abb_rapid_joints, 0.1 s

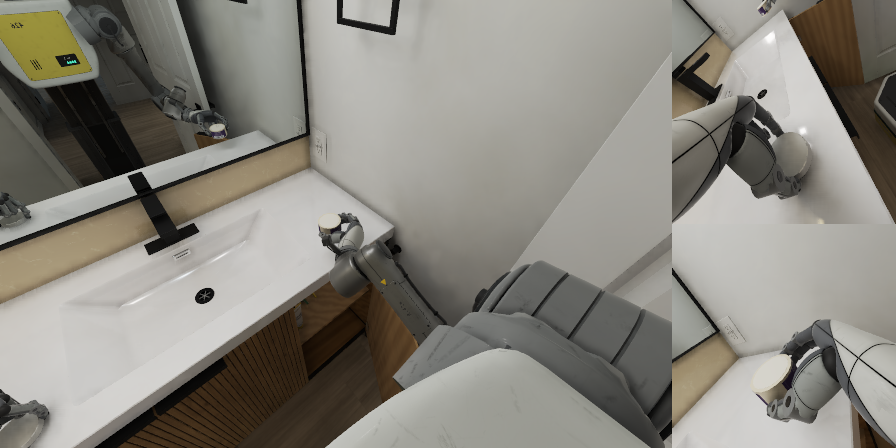R joints -9 16 7 122 150 56 -66, 568 -422 522, 90 -2 -43, 3 -99 12, 61, tips 12 12 134, 26 90 135, 7 88 134, -11 47 60. L joints 37 62 -58 69 -61 55 94, 588 347 445, 0 -1 -100, -22 97 -1, 39, tips 12 -13 134, 17 -88 135, 7 -48 67, -11 -46 60. Torso joints 846. Camera 117 -52 1102, 54 -46 -70, -65 -76 0
T_ROB_R: MoveAbsJ [-9.1,15.9,7.1,122.2,150.1,55.7,-66.0], vmax, fine, tool0;
T_ROB_R: g_MoveTo 60.6;
T_ROB_R: Set_thumb [12.3,12.1,134.0];
T_ROB_R: Set_index [25.7,89.7,135.4];
T_ROB_R: Set_middle [7.0,88.1,134.5];
T_ROB_R: Set_ring [-11.1,47.1,60.3];
T_ROB_L: MoveAbsJ [37.2,62.0,-57.7,69.3,-60.7,55.1,94.0], vmax, fine, tool0;
T_ROB_L: g_MoveTo 38.9;
T_ROB_L: Set_thumb [12.4,-12.9,133.8];
T_ROB_L: Set_index [17.1,-87.7,135.5];
T_ROB_L: Set_middle [6.7,-48.3,67.4];
T_ROB_L: Set_ring [-10.9,-46.4,60.1];
Set_torso [845.6];

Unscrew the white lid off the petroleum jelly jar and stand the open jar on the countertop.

T_ROB_R: g_MoveTo 45.8;
T_ROB_R: Set_thumb [15.3,52.1,124.0];
T_ROB_R: Set_index [24.1,69.8,132.7];
T_ROB_R: Set_middle [6.0,71.1,130.8];
T_ROB_R: Set_ring [-11.1,47.2,60.4];
T_ROB_L: g_MoveTo 38.3;
T_ROB_L: Set_thumb [12.4,-11.8,133.9];
T_ROB_L: Set_index [17.1,-88.8,135.5];
T_ROB_L: Set_middle [6.7,-48.2,67.8];
T_ROB_L: Set_ring [-10.9,-45.8,60.3];
